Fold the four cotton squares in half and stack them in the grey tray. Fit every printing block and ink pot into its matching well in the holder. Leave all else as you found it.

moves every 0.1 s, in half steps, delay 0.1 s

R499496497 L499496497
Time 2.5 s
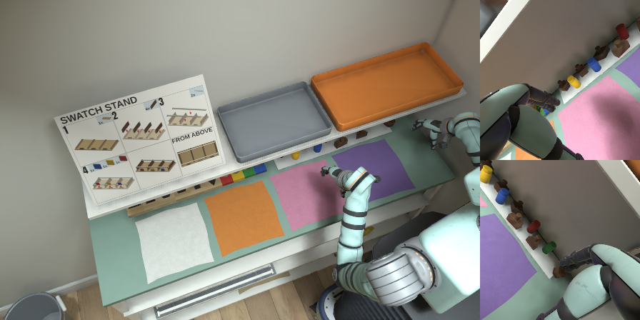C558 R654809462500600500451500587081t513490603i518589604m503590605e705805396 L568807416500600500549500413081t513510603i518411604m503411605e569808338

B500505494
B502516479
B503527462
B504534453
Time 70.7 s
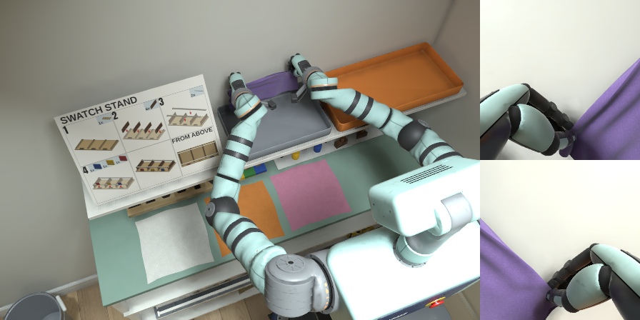C558 R532740486480582554472443577000t511533604i518544605m503543605e613737414 L486740469481582554528557423000t513471604i518460605m504459605e478744361

R506512490498500499500 L504512489
R507520488 L505518487498500499500
R506522485498500499500 L506522483496500499500
R506522483496500499500 L506522483496500499500
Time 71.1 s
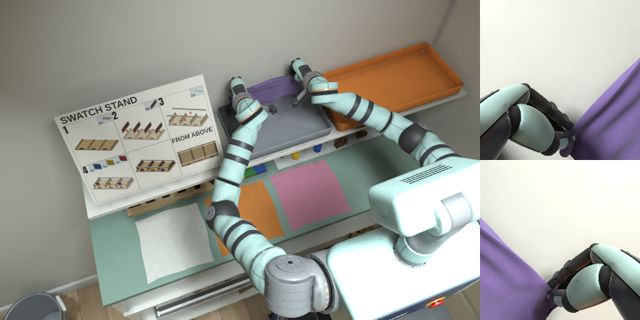C558 R533744484481582553472443578000t511533604i518544605m503543605e614739414 L487744467481583553528556422000t513471604i518460605m504459605e478746360

R507520481494500498500 L507520481494500498500e495508492
R508518479493500497500 L508518479493500497500
R509518478493500497500 L508516479493500497500
R508516479493500497500e507504498 L508516479493500497500
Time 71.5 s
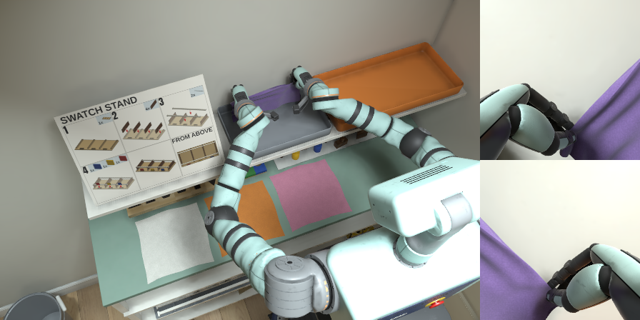C558 R534749480482585549471448580000t511533604i518544605m503543605e616743412 L488749463483585549529552420000t513471604i518460605m504460605e478749357

R510516480491500496500 L508518479491500496500
R510516478491500496500 L508516479491500496500
R508518479493500497500 L509518478492500499500
R508516479493500497500 L509518478492500499500
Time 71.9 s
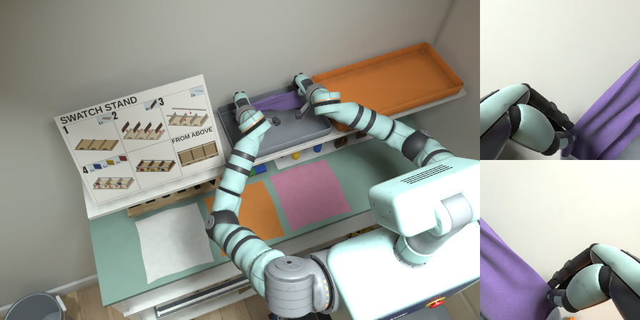C558 R536754475484588544470453583000t511533604i518544605m503543605e618745411 L490754459485589544530546417000t513471604i518460605m504460605e478752355

R508518479491500496500 L508516479493500497500
R508518479493500497500 L508516479493500497500
R508516479493500497500 L508518479491500496500
R508516479491500496500 L508518479491500496500
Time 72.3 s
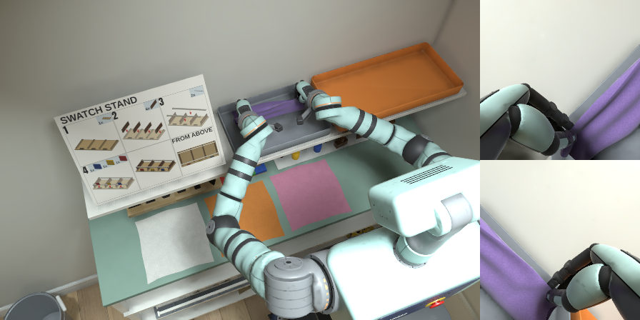C558 R537759471486591539469459586000t511533604i518544605m503543605e618748410 L492759455486591538531541414000t513471604i518460605m504460605e478755353

R508516479493500497500 L506516479493500497500
R508518479493500497500 L508516479493500497500
R510518478491500496500 L508516479493500497500
R510516480493500497500 L508518479493500497500
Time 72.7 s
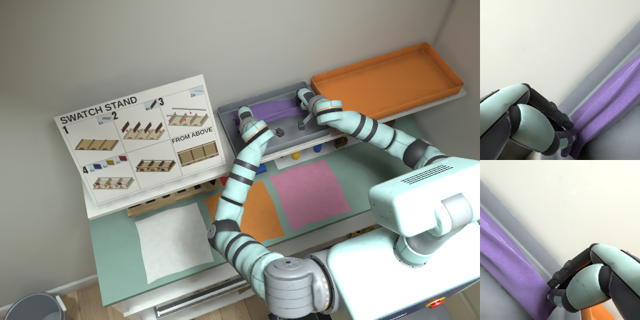C558 R539763467488594533468465588000t511533604i518544605m503543605e619751408 L493763450489594533532534412000t513471604i518460605m504460605e479757351

R508518479493500497500 L508518479491500496500
R509518478491500496500 L508516479490500498500
R509514478491500496500 L509516478490500498500
R508514479491500496500 L509514478491500496500
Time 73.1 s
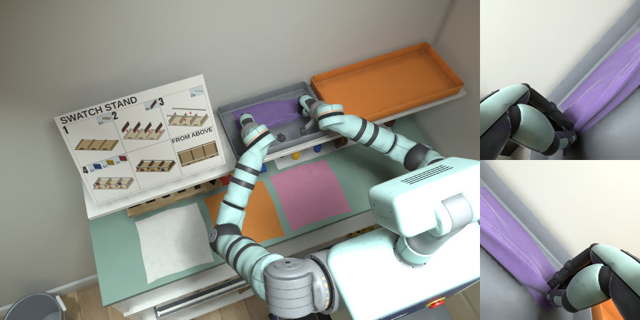C558 R540768462491596527467472590000t511533604i518544605m503543605e620754406 L495768446491596526533528410000t513471604i518460605m504460605e480760349

R506510483493500497500i500493497 L506508483493500497500
R504502489494500498500 L504502489494500498500e496496500
R502498494i499493497 L503500493
hold
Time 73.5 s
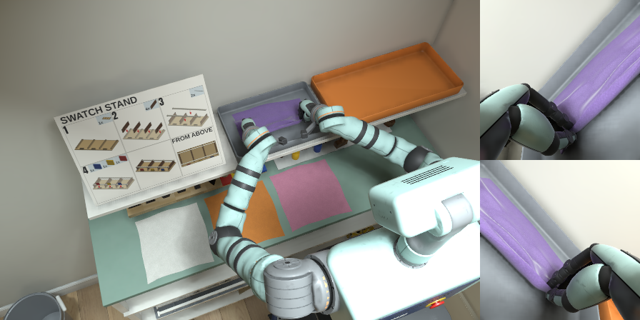C558 R541770459493597522467477591000t512533604i518543605m503543605e620756405 L496770443493597521533522408000t513471604i518460605m504460605e480761348

hold
L501496498
R503498497
R504498495 L502498494
R505500491498500499500e503496503 L504500491498500499500
R504500491 L504500491
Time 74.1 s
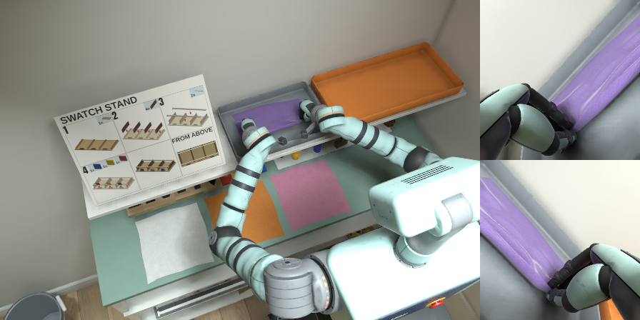C558 R542770459493597522467477592000t511533604i517544605m503543605e620756405 L496770442493597521533522408000t513471604i518460605m504460605e479761348

R504500491498500499500 L503500493498500499500
L502500494
hold
hold
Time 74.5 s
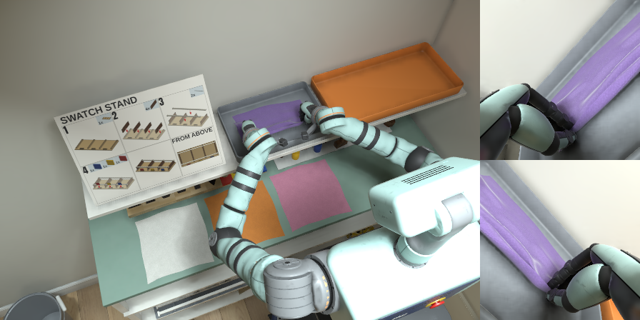C558 R542771457493598520467479592000t511533604i517544605m503543605e621756405 L496771441493598520533521408000t513471604i518460605m504460605e480761347

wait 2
Rt502505498i500498498m500501499 Lt500495498i499501499m500498499
Rt502496500i500506500m500508500 Lt500502500i500491501m500490500
Rt501490501i500512501m500512501 Lt500507500i500484501m500486500
Rt501488501i500512501m500512501 Lt500509501i500484500m500486501
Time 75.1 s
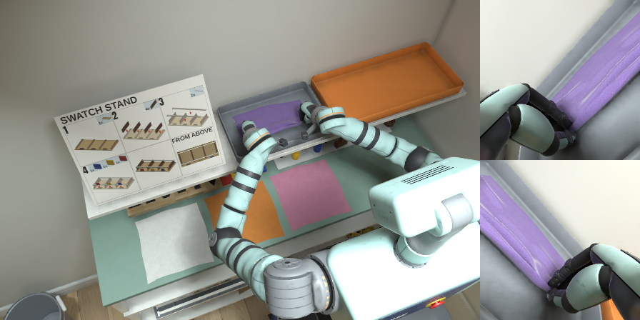C558 R542771457493598520467479592003t512532604i517547605m503547604e621756405 L496771441493598520533521408002t513470603i518456605m504454604e480761347

Lt500506501i500489500
Rt500496500m500503500 Li500496500
Ri500501500 Lm500499500
hold
hold
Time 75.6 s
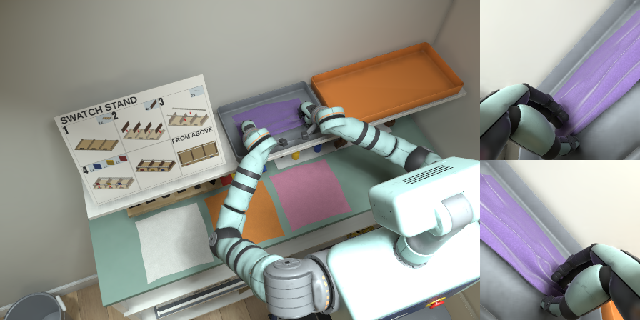C558 R542771457493598520467479592023t513522604i517557606m503557605e621756405 L496771441493598520533521408022t513478605i518443605m504443605e480761347

R501496496 L501494496
R501492496498500499500 L502492494498500499500
R502488494 L503488493
R503484493496500500500 L503482493496500500500
R505478491 L503478493
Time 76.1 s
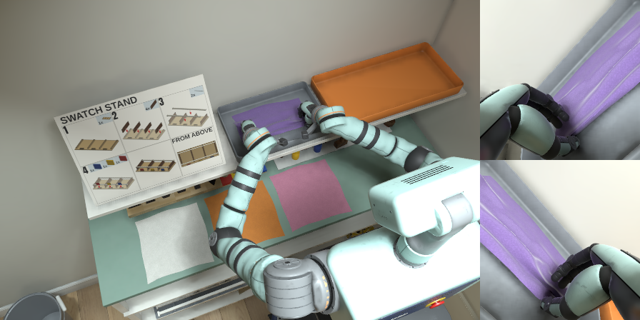C558 R542770457494598519467480592023t512521604i517557606m503557605e620756405 L496770440494598519534520408022t513478605i518443605m504443605e480761348

R504474491498500499500 L504474491498500499500
R504468491 L504468491500500500500
R504462489504500501500 L504464489504500501500
R509462482507500503500 L511462483506500502500
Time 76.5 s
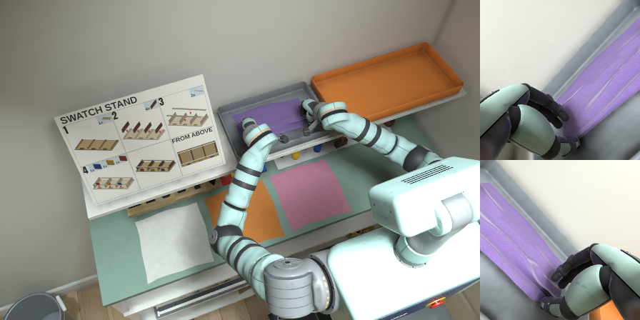C558 R543765455494598517467482592023t512521604i517557606m503557605e619755405 L497765439494598517533518408022t513478605i518443605m504443605e480760349

R516464474508500501500 L516462476507500503500
R524466464512500502500 L524466466511500504500
R530472456513500505500 L530472456515500506500
R536482450511502504500e530524484 L537482448511500504500
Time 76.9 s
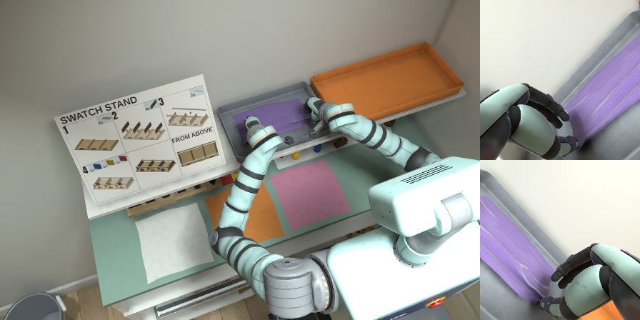C558 R546757450491597524467474591023t512521604i517557606m503557605e621757404 L500757434492597524533525409022t513478605i518443605m504443605e481762348

R540494445507500503500 L540492445507500503500
R543502444504500501500 L542502446e519528479
R545508444503500499500 L545508444502500501500
R544514446503500499500 L546512447502500501500
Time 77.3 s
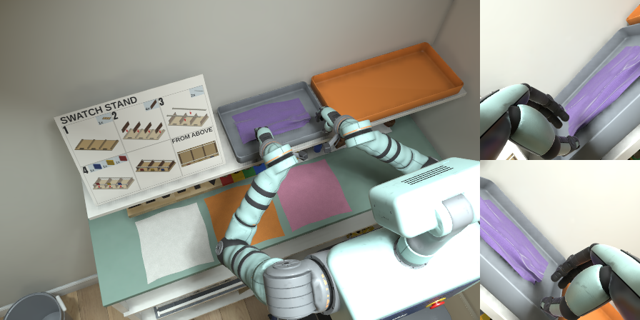C558 R554755439488595531468467589023t512521604i517557606m503557605e628764399 L508755423489595530532532411022t513478605i518443605m504443605e484768343

R543518450 L545518451
R540530462498502499500e543520472 L542530463
R537542476494500498500 L540540475494500498500
R535552488491500496500 L537550488491500496500e516512487
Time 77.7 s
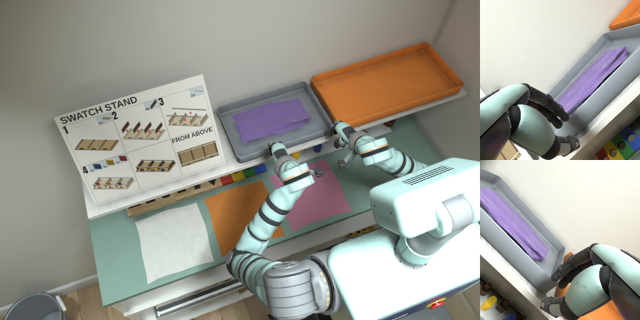C558 R564760429488594532468466589023t512521604i517557606m503557605e637770392 L518760413489594532532533411022t513478605i518443605m504443605e490774337

R533554498489500496500 L533554498489500496500e508508490
R523542500491500496500 L523542500493500497500
R516526498 L513524499496500499500
R508510497 L506510496498500499500
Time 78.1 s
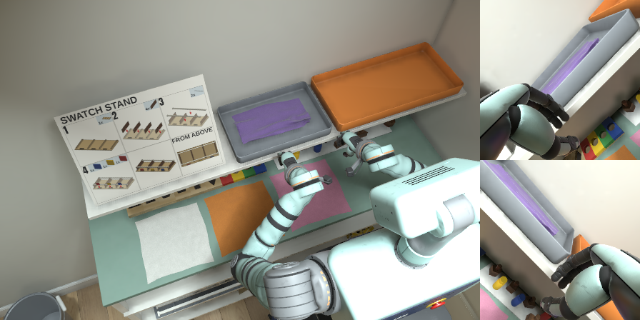C558 R571771428491596525467473591023t512521604i517557606m503557605e647771387 L525771412491596525533527409022t513478605i518443605m504443605e493777335

hold
hold
hold
hold
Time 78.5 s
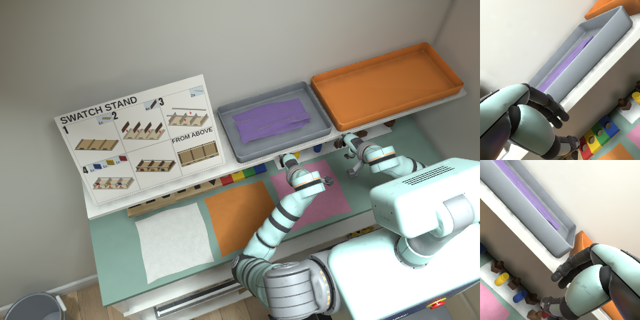C558 R572773428491596525467474591023t512521604i517557606m503557605e649771387 L526773411491597525533526409022t513478605i518443605m504443605e494777334

hold
R499498497
R496498499
hold
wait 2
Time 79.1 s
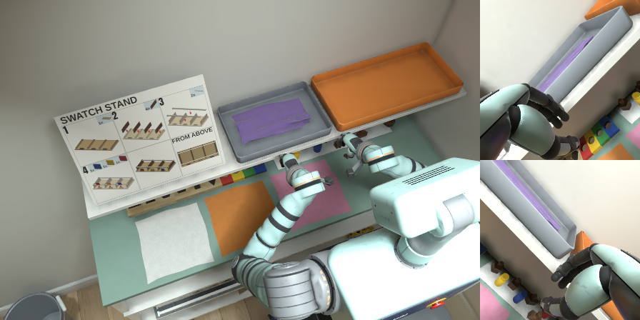C558 R571773428491596525467474591023t512521604i517557606m503557605e648771387 L526773411491597525533526409022t513478605i518443605m504443605e494777334

R495488496t500499500i500501500m500501500 L494488498t500501500i500499500m500499500
R489474496502500501500 L488474498502500501500
R480456497504500501500 L478456496504500501500
R468442499506500502500e445496522 L469442497506500502500t500501500
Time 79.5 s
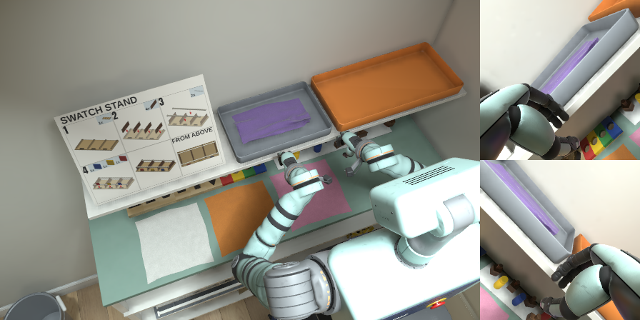C558 R570769428491596526468473591024t512521604i517558606m503558605e646771387 L524769411491596525533527409023t513478605i518443605m504443605e494777335

R462442505e439490526 L464444505
R461452513 L460452515
R460464525498500499500 L458466525498500499500e483478528
R459476536493500497500 L459478536494500498500e478474530
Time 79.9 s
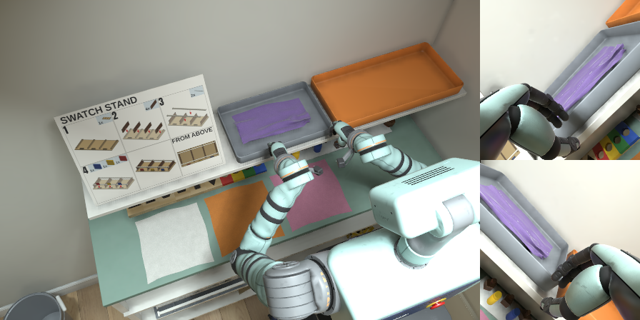C558 R561758430490596527468471590024t512521604i517558606m503558605e633770392 L516758414491596527533528410024t513479605i518443605m504442605e493774339

R458484542491500496500 L458482542491500496500e480472531
R458486544493500497500 L458484544491500496500
R460488543493500497500 L459490544492500499500
R462492543493500497500 L462492543492500499500
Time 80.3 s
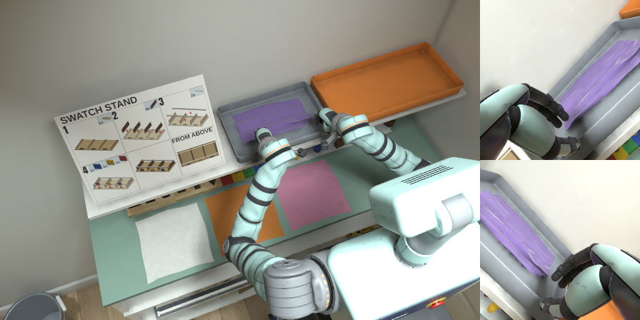C558 R551756440493598520467479592024t512521604i517558606m503558605e622763399 L506756424493598520533521408024t513479605i518443605m504442605e489768346

R468498544490500498500 L467498541491500496500
R475504544488500498500 L473506541489500496500
R480512542487500495500 L478512541487500495500
R484518537487500495500 L483518538487500495500
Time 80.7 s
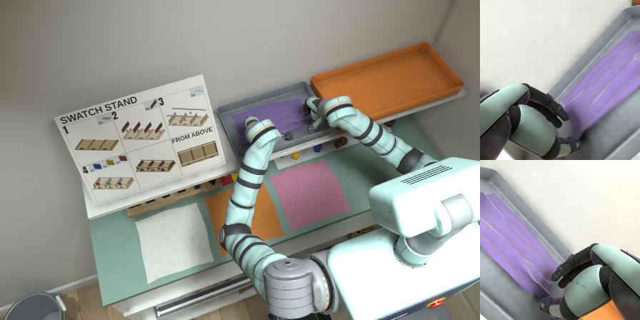C558 R544756450497599511467488594024t512521604i517558606m503558605e615756404 L499757433496599511533511406024t513479605i518443605m504442605e486762352

R489522528490500498500 L490522531491500496500
R494524517494500500500 L495526519494500498500
R495526507496500499500e505496504 L499526508496500499500
R498526499498500499500 L501526503
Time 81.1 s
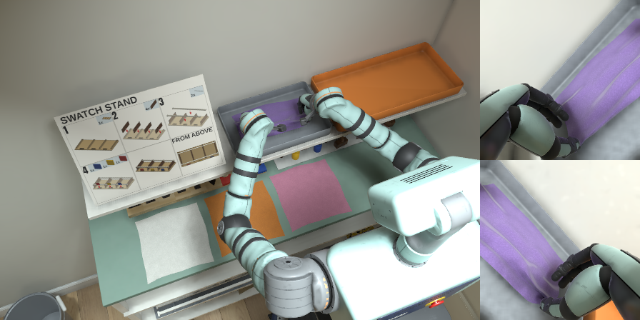C558 R541762455499600503466497594024t512521604i517558606m503558605e612752406 L496762440499600503534503406024t513479605i518443605m504442605e486758355

R499520497 L502520501498500499500
R499510497498500499500 L502510501
R501502498
hold
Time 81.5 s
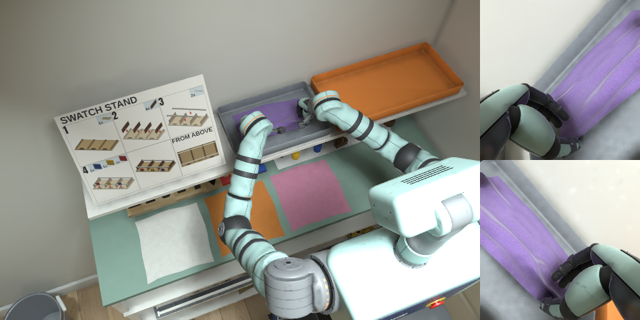C558 R541767455500600502467498594024t512521604i517558606m503558605e612753406 L497767440500600502534502406024t513479605i518443605m504442605e486759355

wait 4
R503498497
hold
R501496496
hold
hold
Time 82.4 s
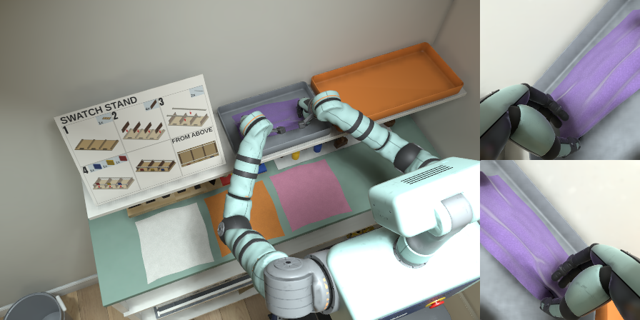C558 R541767455500600502466498594024t512521604i517558606m503558605e612753406 L496767440500600502534502406024t513479605i518443605m504442605e486759355

R501500498 L501500496
R501504498502500501500 L503504499
R500510496 L503510499502500501500
R500514496504500501500 L503514499
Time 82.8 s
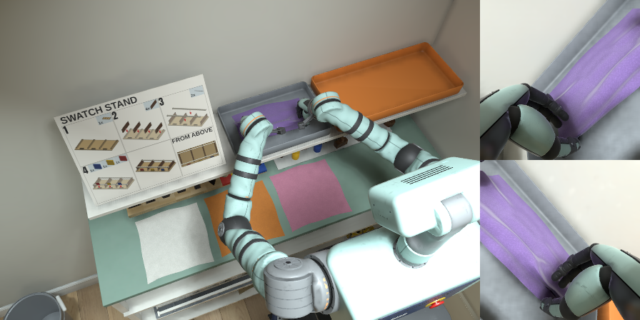C558 R541768455500600502467498594024t512521604i517558606m503558605e613753406 L497768441500600502534502406024t513479605i518443605m504442605e486759355

R500514496 L503514499502500501500
R501510496 L501510496
R503508499 L501508496
R503508499 L501508498
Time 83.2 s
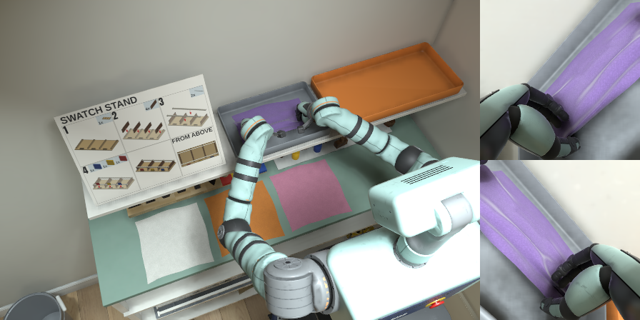C558 R541771455499600504467496594024t512521604i517558606m503558605e613755405 L497771441499600503534503406024t513479605i518443605m504442605e486760353

R501504498 L501504498
R501502498 L501502498
hold
hold
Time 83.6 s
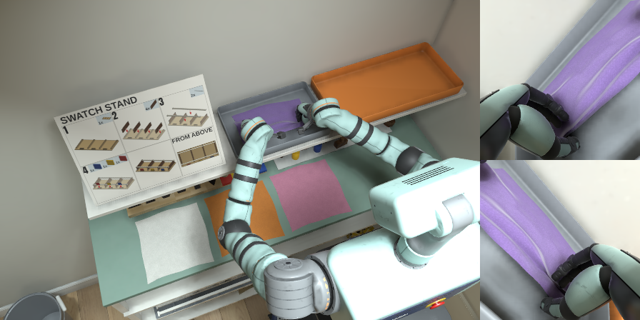C558 R541772455499600504467496594024t512521604i517558606m503558605e614755404 L497772440499600503534503406024t513479604i518443605m504442605e486761353

Ri500500499
hold
Rt500502500i500496500m500497500 Lt500498500i500503500m500503500
Rt500504500m500495500 Lt500495500i500505500m500505500
hold
Rt500505500i500496500m500496500 Lt500497500i500502500m500501500
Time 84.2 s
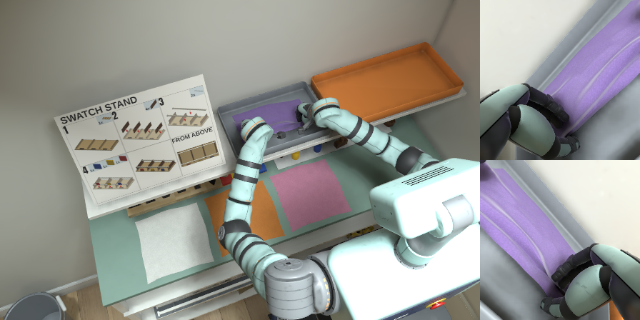C558 R541772455499600504466496594021t512522604i517555605m503556605e614755404 L497772440499600503533503406021t513478605i518445605m504445605e486761353

Rt500501500i500498500m500499500 Lt501490497i499506498m500503499
Rt501510498i500492498m500497499 Lt502479492i499513495m500507497
Rt502521493i500486495m501493497 Lt503473488i499517493m500509496
Rt503522492i499486495m501493497 Lt502480491m500507497
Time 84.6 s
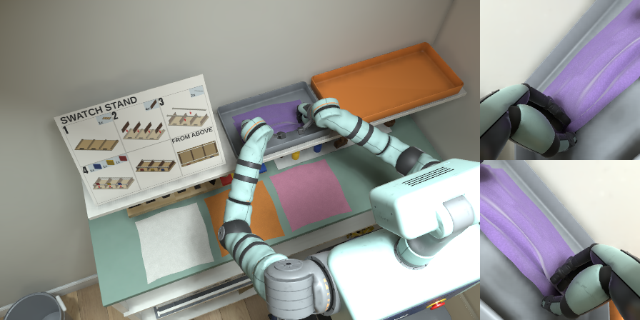C558 R541772455499600504466496594015t512524604i517551605m503552605e614755404 L497772440499600503533503406005t514468602i517452604m504449604e486761353

Rt502514494 Lt502484493i499510496m500504499
Rt501508497i499494498m500498500 Lt501487495i499509497
Rt501504499i500496499m500500501 Lt500491497i499507498m500501501
Rt501502500i501498500 Lt500495498i500506499m500500501
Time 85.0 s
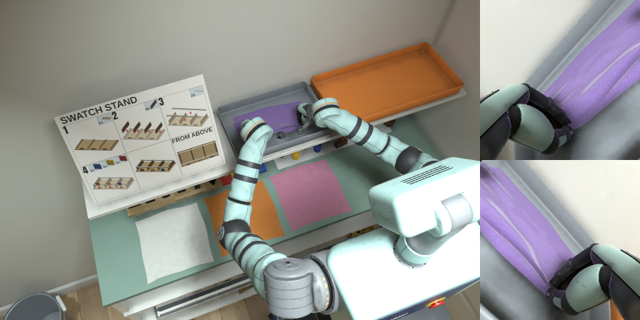C558 R541772455499600504466496594000t513534602i517546604m504547603e614755404 L497772441499600503534503406000t514465602i517453603m504454602e486761353

Ri501497500 Lt500497499i500504499
Rt500504499i500496499m500498500
Rt500505499 Lt500496499i500504499
R501498498i499496499
Rt500506498i500495498
Rm500498499 L503498499
Li500505499
R503498499t500506498
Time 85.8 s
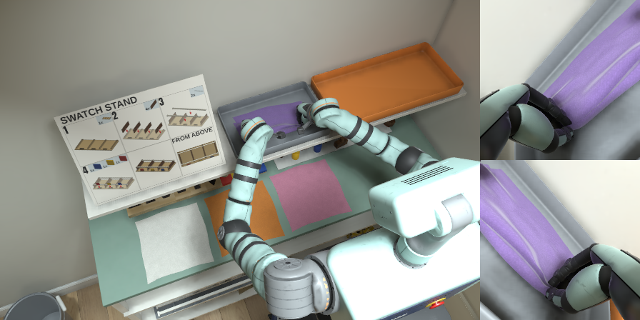C558 R541772455499600504467496594000t514533603i518546604m504546604e614755404 L497772441499600503534503406000t513465603i518455605m504454603e486761353

R503496497 L501496498m500501500
R501496496 Lt500494498
R501496498 L503496499
hold
L501496496
Li499505498
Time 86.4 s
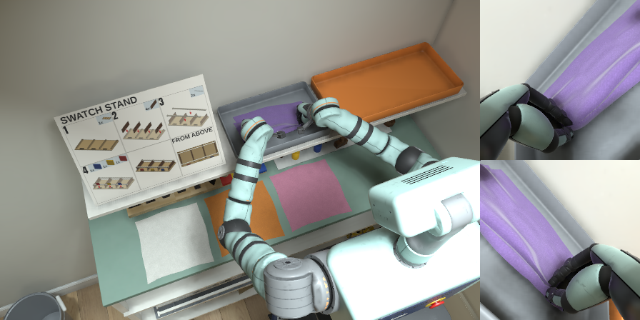C558 R541772455499600504467496594000t514534603i518546604m504546604e614755404 L497772441499600503534503406000t513465603i518455605m504455603e486761353

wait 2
R501494498 L501494498
R501492498 L501492498
R501488496 L503488499
R501484496 L503484499
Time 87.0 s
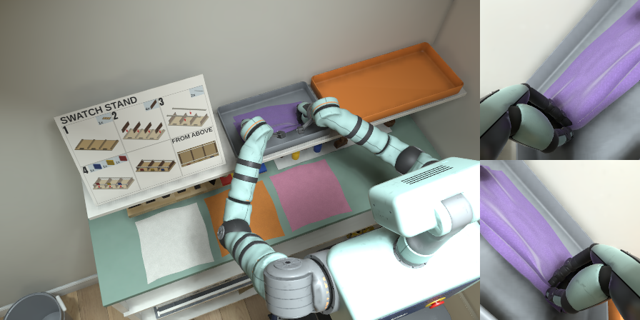C558 R541771455499600504467496594000t513534603i518546604m504546604e614755404 L497772441499600503534503406000t513465603i517455605m504455603e486761353

R503482499 L501482496
R503482499 L501482496
R501482496 L501482498
R501484496 L501482498
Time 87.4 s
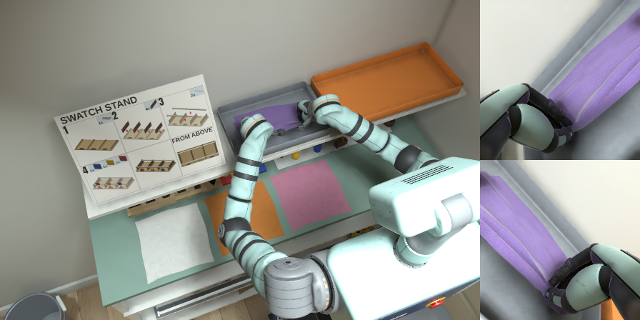C558 R541768455499600504467496594000t513534603i518546604m504546604e613754405 L497768441499600503533503406000t512465603i517455605m504455603e486760354

R501484498 L501482498
R501482498 L501484498
R503486499 L503488497
R503490499 L503490497
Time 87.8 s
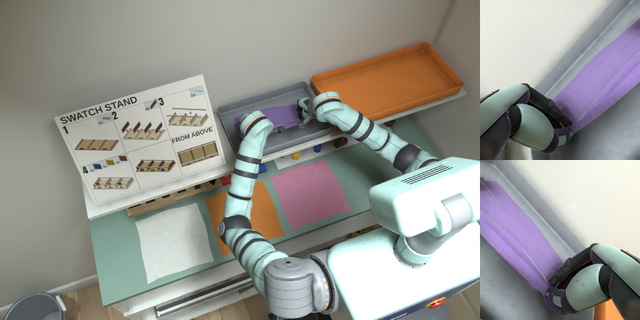C558 R541765455499600504466496594000t513534603i518546604m504546604e612753405 L497765441499600503534503406000t512465603i517455605m504455603e486758355

hold
R501496496
hold
hold
R501490496502500501500 L501490496504500501500e492494499
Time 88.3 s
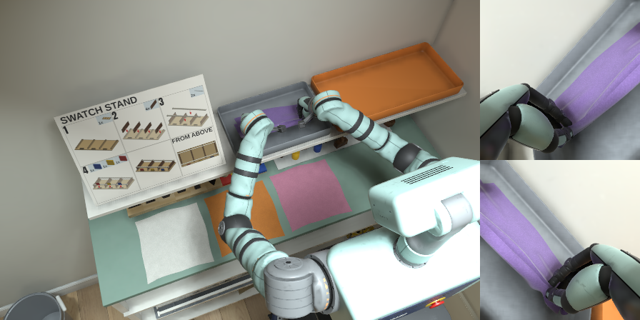C558 R541764455499600504466496594000t513534603i518546604m504546604e612753406 L497764441499600503534503406000t512465603i517455605m504455603e486758356

R501480496506500502500 L502482494506500502500
R504468495511500504500 L501468492511498504500
R505458491515500506500 L502456490515498506500
R506452490517500506500 L504450489517500506500
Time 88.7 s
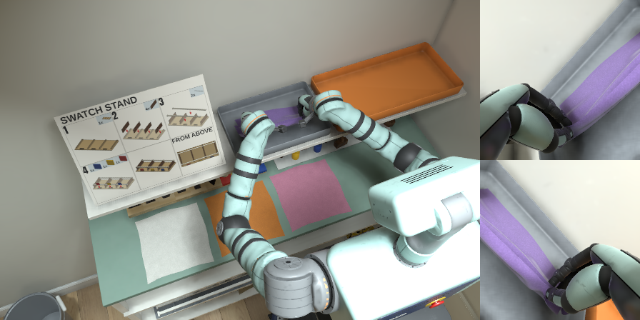C558 R541761455497600508467491594000t513534603i518546604m504546604e612753406 L497761440497600508534508406000t512465603i517455605m504455603e485758355

R504452489517500506500 L506450490517500506500
R506454485517500506500e510494508 L506454485517500506500
R508456484517500506500 L507456481517500506500
R510458480518500505500 L509458476517500506500
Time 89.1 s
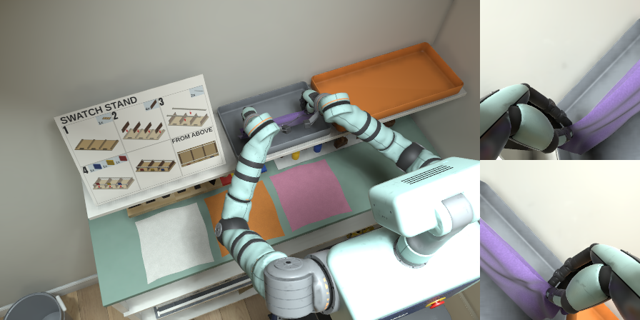C558 R542751453492597521467478592000t513534603i518546604m504546604e614752406 L497751438493598521533522408000t512465603i517455605m504455603e484758354

R510460474518500505500 L511460472517500506500
R511462470517500506500 L512464468517500506500
R512466468515500506500 L513466466515500506500
R513472466515500506500 L514472465513500505500
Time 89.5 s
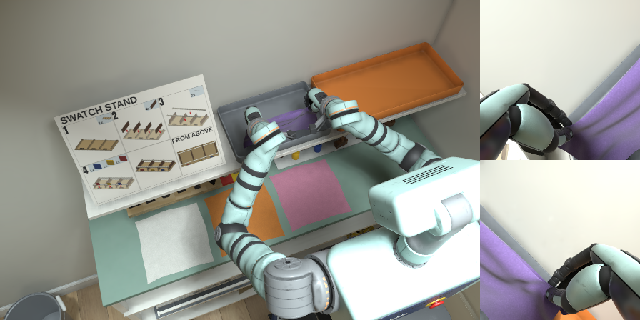C558 R544742448488593534469464588000t513534603i518546604m504546604e616754406 L499742433488593534532536412000t512465603i517455605m504455603e483760352

R514480465513500505500 L514480463513500505500e494510483
R515490461510500502500 L517488462511500504500
R516498459508500501500 L516496459507500503500
R517502455506500502500 L517502455506500502500
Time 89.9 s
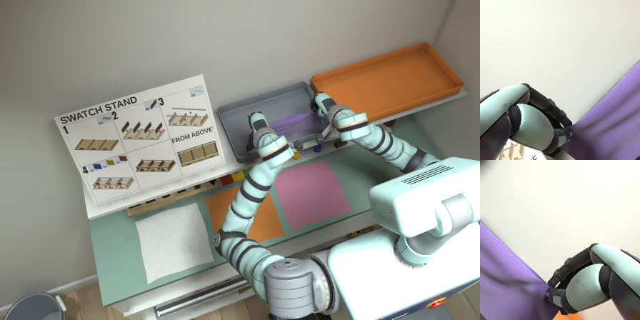C558 R546738441485589543470454584000t513534603i518546604m504546604e617757404 L502738425485589543530546416000t512465603i517455605m504455603e483763348

R516504457506500502500e508522484 L517506455506500502500
R513504466504500501500e508514490 L513504466
R508502479 L508502479502500501500
R504500491
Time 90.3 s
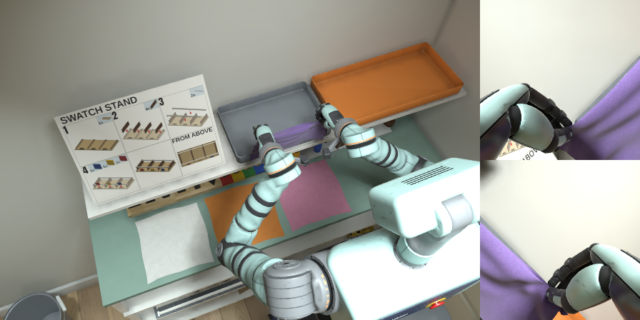C558 R549739432483587547471450581000t513534603i518546604m504546604e619762400 L505739417483587547530550418000t512465603i517455605m504455603e484768343

L501498498
hold
hold
hold
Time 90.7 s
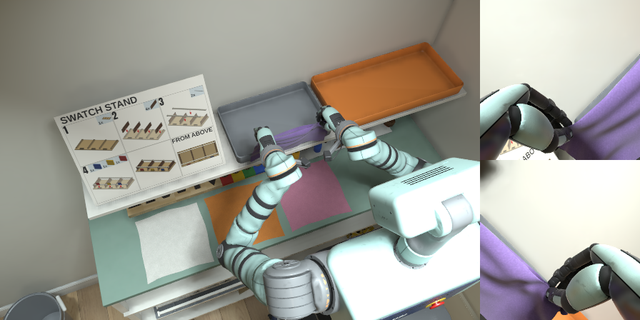C558 R550739432483587547471450582000t513534603i518546604m504546604e619763399 L506739416483587547530550419000t512465603i517455605m504455603e484768342

hold
hold
hold
R502494494502500501500 L503494493
